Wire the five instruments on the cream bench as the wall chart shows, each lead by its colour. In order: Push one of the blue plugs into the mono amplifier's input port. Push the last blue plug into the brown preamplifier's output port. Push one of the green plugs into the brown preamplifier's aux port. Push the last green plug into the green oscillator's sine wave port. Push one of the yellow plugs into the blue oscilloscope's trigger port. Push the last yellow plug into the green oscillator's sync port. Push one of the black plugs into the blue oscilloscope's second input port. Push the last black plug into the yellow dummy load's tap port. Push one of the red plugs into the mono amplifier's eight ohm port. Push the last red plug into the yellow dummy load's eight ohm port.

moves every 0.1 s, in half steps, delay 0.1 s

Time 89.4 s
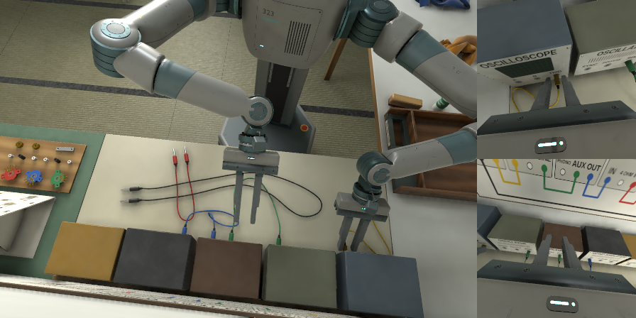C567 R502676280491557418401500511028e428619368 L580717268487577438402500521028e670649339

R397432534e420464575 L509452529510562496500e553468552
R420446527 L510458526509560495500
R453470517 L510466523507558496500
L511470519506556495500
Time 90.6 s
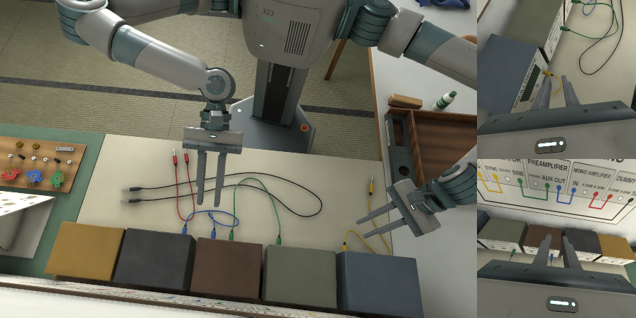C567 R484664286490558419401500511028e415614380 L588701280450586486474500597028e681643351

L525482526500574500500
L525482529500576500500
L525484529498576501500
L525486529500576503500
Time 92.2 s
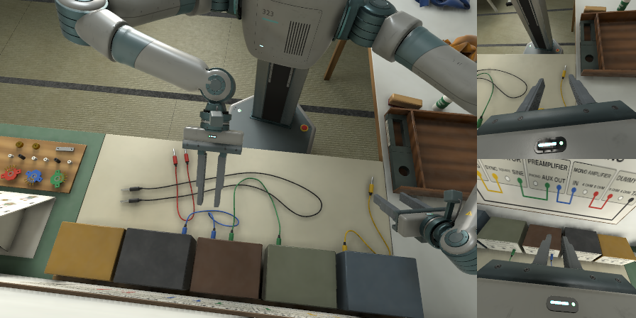C567 R484664286490558419401500511028e416613380 L608696302502578563600500496064e655633329

L511528522503538500500
L505524515502524499500
hold
hold
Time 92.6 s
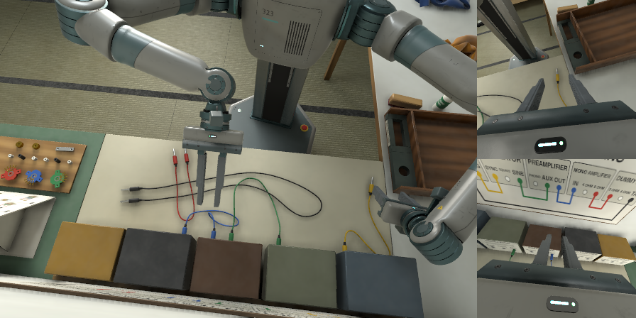C567 R484664286490558419401499511028e416613380 L610701305517577562596500474064e653634328

L500498503
hold
hold
L504512526500502500464
L508528549
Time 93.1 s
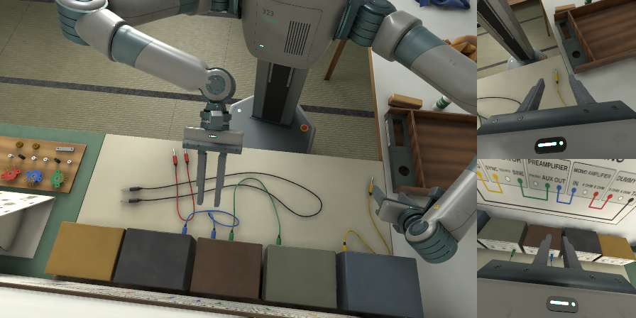C567 R484664286491558419401500511028e416613380 L610702306518577562596500473046e653634328

L511554562498502501500
L510574560498502501500e529528515
L507594544e510534502
L503598524
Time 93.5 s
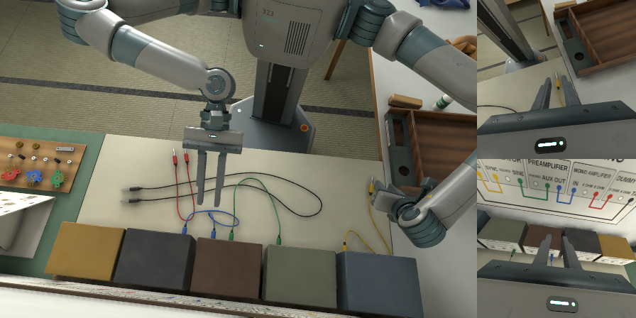C567 R484664286490558419401499511028e416614380 L612715316518577561596500471028e659639332

L499584511
L498560504
L500536503
L500520503
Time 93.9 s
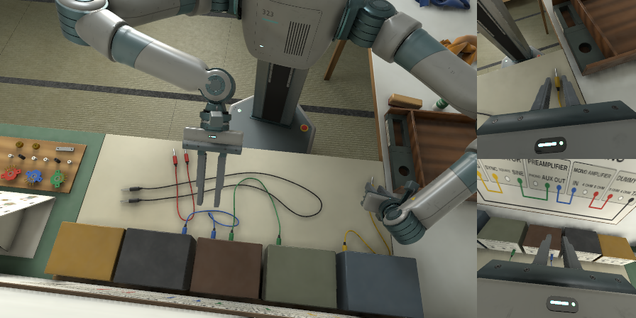C567 R484664286491558419401500511028e416614380 L613727317518577562596500471028e658644330

hold
L498502501
hold
L498498501500500500472
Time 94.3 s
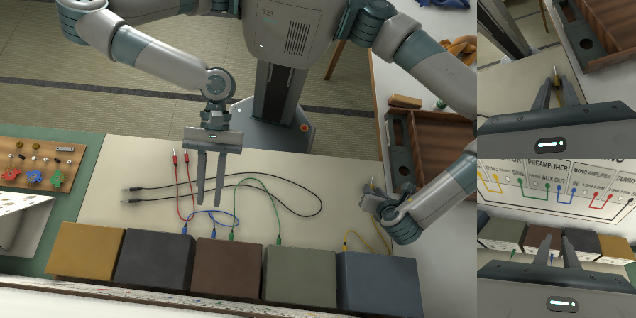C567 R484664286490558419401500511028e416614380 L613729317518577561596500471028e658645330

hold
hold
hold
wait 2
L498480504500488500500
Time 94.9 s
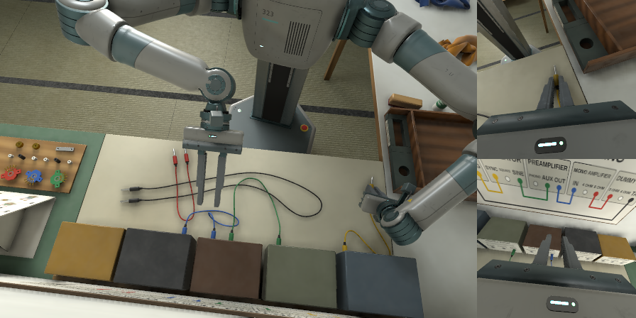C567 R484664286490558419401500511028e416614380 L613729317518577561596501471013e658645330

L495460504497474500500
L487442501491454502500
L477434498487438503500e555474545
L466442495484428503500e560480551
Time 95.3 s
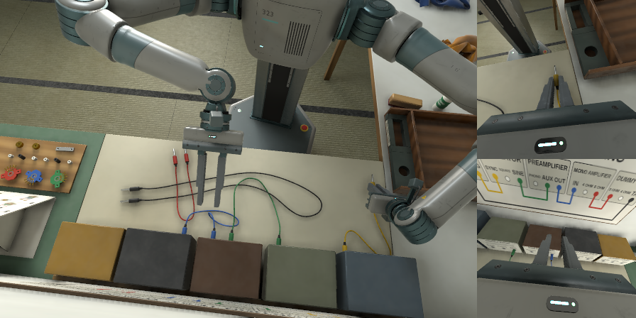C567 R484664286491558419401500511028e416614380 L611721317502580560600500496013e666642336

L457454493483426502500e553484549
L450472491482426500500e549492547
L445484489482426497500e545498546
L447490488483424496500e540496542
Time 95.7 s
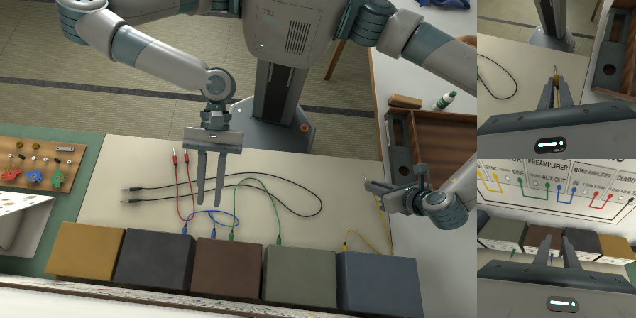C567 R484664286491558419401500511028e416614380 L602715315478586546591502541013e675640345

L448494486485424495500
L451496487486422493500
L453494485489422494500
L453494483493422495500
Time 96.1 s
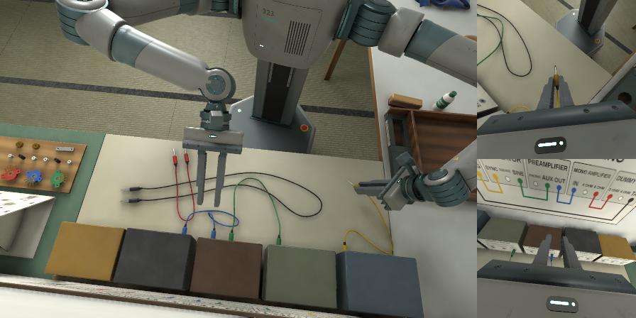C567 R484664286491558419401500511028e416614380 L594714312465591523562504578013e681639352

L455494481496424495500
L456496480499424498500e504494505
L459496480500424500500e501490502
L460496482500426503500e499492498
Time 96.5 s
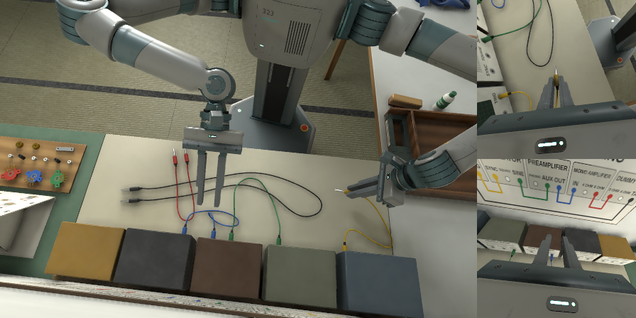C567 R484664286490558419401500511028e416613380 L586714308460592504519504598013e682639353

L462496480501428504500e495490494
L462496480501430507500
L463496479501432510500
L464498481499436511500
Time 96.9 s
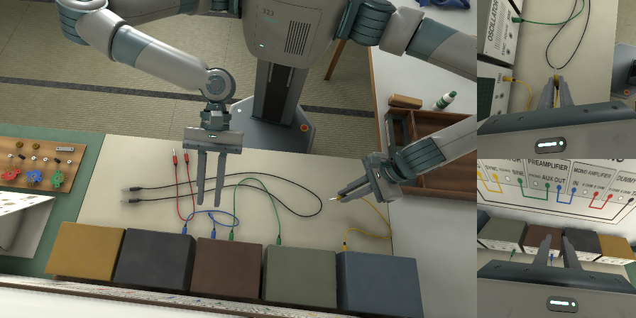C567 R484664286490558419401500511028e416614380 L579714304459590486475504597013e681637352

L466500482496440511500
L466500482495442512500
L469500482495444512500
L469502482495444512500e466498464
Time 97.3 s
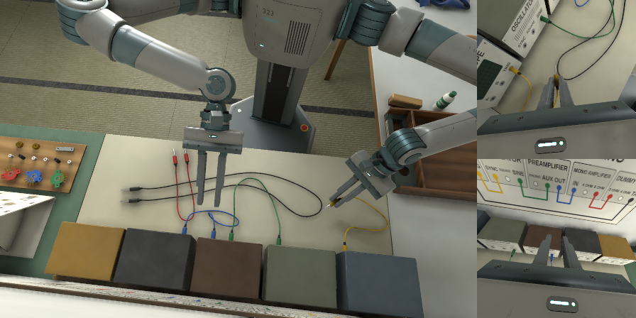C567 R484664286490558419401500511028e416614380 L573714300461587469442503581013e678638348

L467504481494444511500
L465506478491444511500
L462506475488442511500
L460508469486438512500
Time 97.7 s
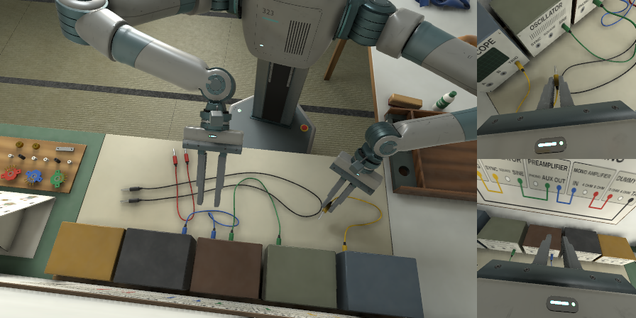C567 R484664286490558419401499511028e416613380 L567716296469583453417502556013e669639339

L459512462488434511500e394518417
L465514456488438508500e393520423
L473514457491448505500e398516438
L484512466494462502500
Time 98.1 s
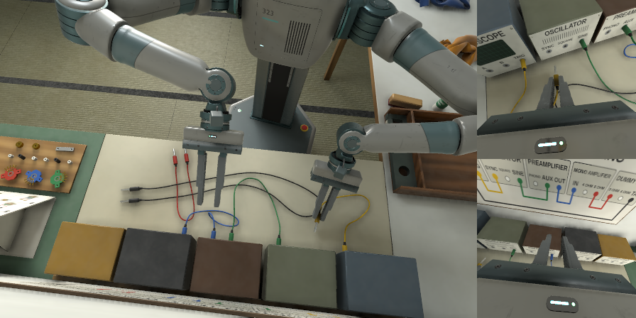C567 R484664286490558419401500511028e416614380 L561719288486578439402500522013e652642326

L492506475496476501500
L498502489498486501500
hold
hold
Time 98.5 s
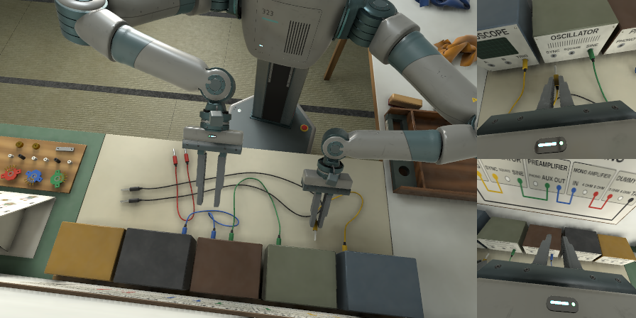C567 R484664286490558419401500511028e416613380 L560720285493577436401499510013e646643323

hold
L499500480499500498500
L498502462500500497500
L498502454
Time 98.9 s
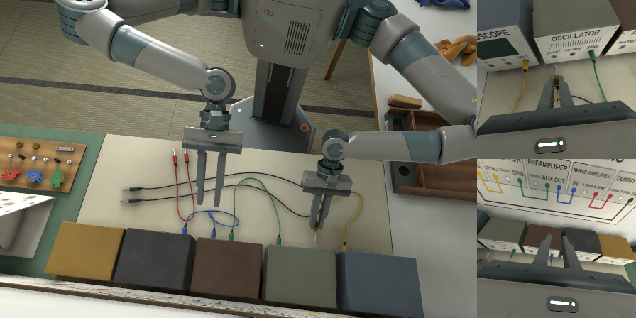C567 R484664286490558419401500511028e416613380 L560720282494577436400500510013e645644323

L497498463
L497496469e489496496
L496496471e495494497
L497496469497500500500e488498495
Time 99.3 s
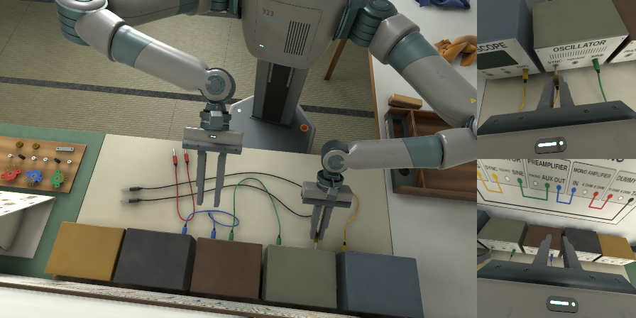C567 R484664286490558419401500511028e416613380 L559720274493577437401500511013e645643322

L497498466e493502495
L498498464494498500500e493504495
L497498463e493504495
L499496459493500501500e495504497
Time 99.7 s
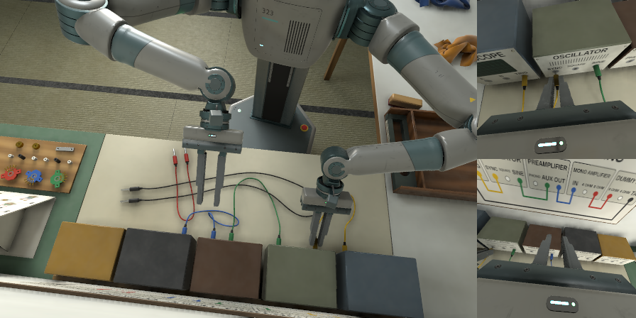C567 R484664287491558419401500511028e416613380 L558720271494577436401500510013e643643322

L500496460
L501496470
L502496475
L504498486494498500500
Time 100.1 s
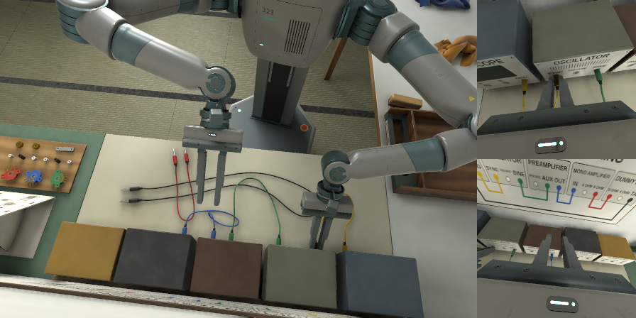C567 R484664287491558419401500511028e416614380 L558720269493577437401500511013e643643322

L503498497497498500515
L504498499
hold
hold
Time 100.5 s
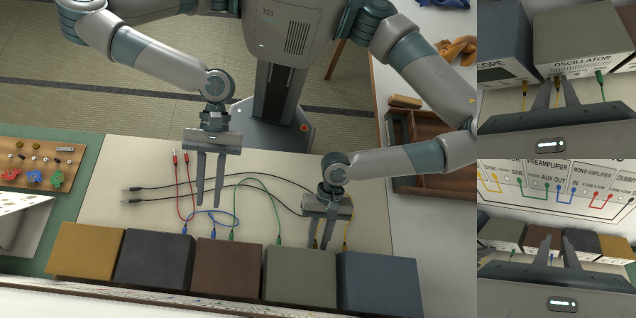C567 R483665285490558419401500511028e416614380 L559721267494577437400500510028e643643322

hold
L500496506
hold
hold
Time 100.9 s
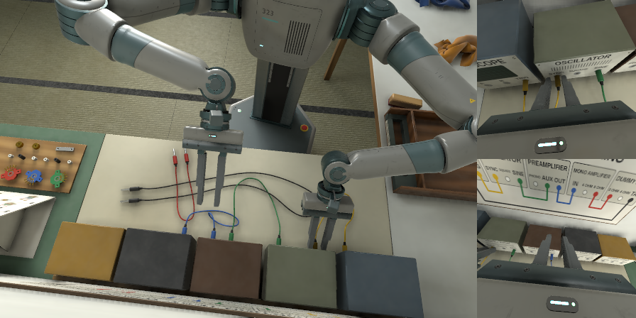C567 R484664286490558419401500511028e416613380 L559720268494577436400500510028e644643322

hold
hold
R500470503 L496484511
R500438503 L490470519
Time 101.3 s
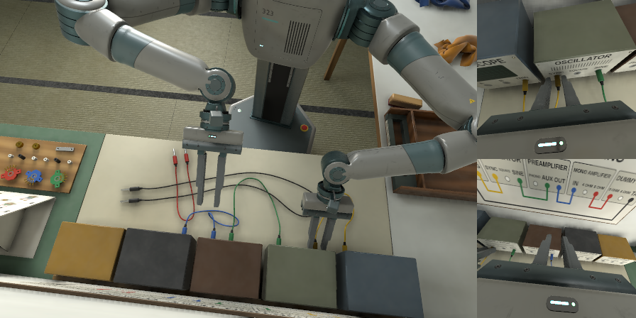C567 R484663286491558419401500511028e416613381 L559720269494577436401500510028e644643322

R498398501e507448523 L468452533e474472488
R498374504499500498500e511436528 L442444546498502501500e453466483
R498356504e513432531 L409444550500510503500e434468476
R498358504e516438528 L384452553500520503500e427474476
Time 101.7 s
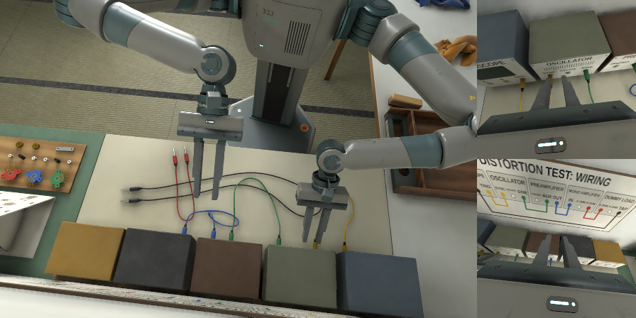C567 R484643286491558419401500511028e417602385 L549711275491576436401499512028e637637320

R500378503e517450522 L370464549501534504500e429480479
R501408502e516464515 L363472547502546506500e437486483
R501446502 L362478546502554506500e446494486
L361484544501560507500e453498488
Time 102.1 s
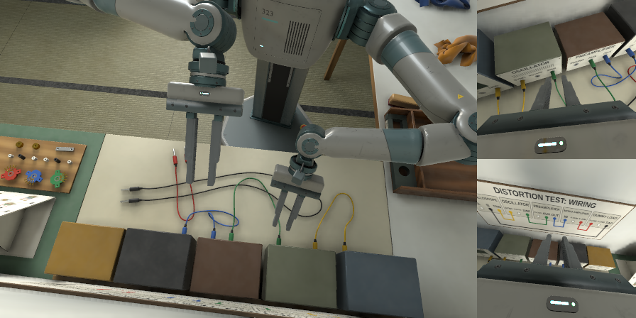C567 R484625286491558419401500511028e420594389 L525706284474577441407496536028e625634316

L361488544501564507500e458502489
L361490544499568508500e457506490
R500498503 L361494544497570508500e451508490
L361496544494570511500e445514489
